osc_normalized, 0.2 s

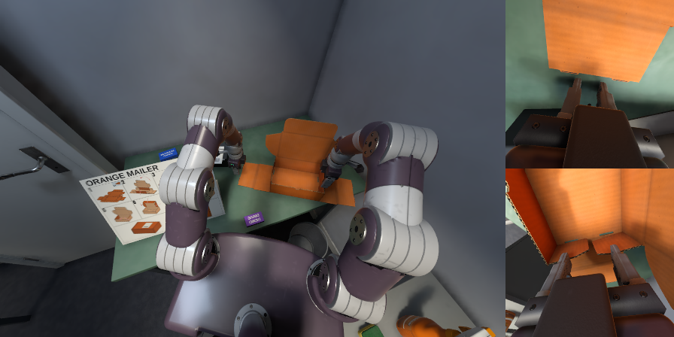R 481 -225 867, 5 -1 -100, 100 -2 5, 69. L 492 195 797, 0 0 -100, -100 2 0, 30. Base. Head 12 54. Camera 10 15 1517, 57 12 -81, 20 -98 0

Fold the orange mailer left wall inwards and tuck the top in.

[0.000, 0.000, 0.000, 0.000, 0.000, 0.000, -0.49, -0.001, -0.003, -0.034, 0.000, 0.000, 0.000, 0.37, 0.000, 0.000, 0.000, 0.000, 0.000]
